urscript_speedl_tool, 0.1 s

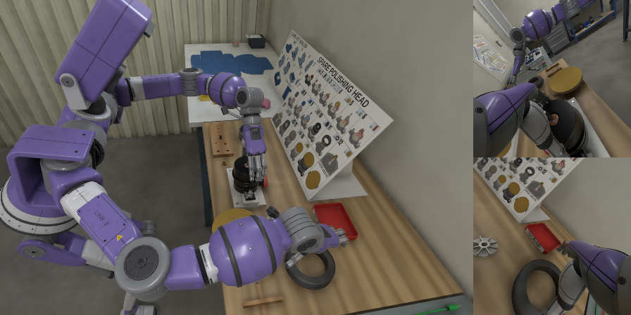R 217 642 376, 0 100 0, 87 0 50, 96, tips 15 -34 108, 21 128 109, 4 129 110, -13 129 106. L 58 598 663, -3 100 0, -25 -1 97, 96, tips 15 12 123, 21 -106 124, 4 -106 126, -12 -107 122. Base. Camera 703, 2 65 76, 100 -3 0

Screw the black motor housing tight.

speedl(in_tool([0.000, 0.000, 0.000, 0.00, 0.00, 0.00]), a=5) # right
rq_move(1) # right
set_thumb([0.000, 0.000, 0.000]) # right
set_index([0.000, 0.000, 0.000]) # right
set_middle([0.000, 0.000, 0.000]) # right
set_ring([0.000, 0.000, 0.000]) # right
speedl(in_tool([0.009, 0.005, -0.001, 0.03, -0.03, -1.68]), a=5) # left
rq_move(0) # left
set_thumb([0.000, 0.000, 0.000]) # left
set_index([0.000, 0.000, 0.000]) # left
set_middle([0.000, 0.000, 0.000]) # left
set_ring([0.000, 0.000, 0.000]) # left
set_base([0.000, 0.000, 0.00])
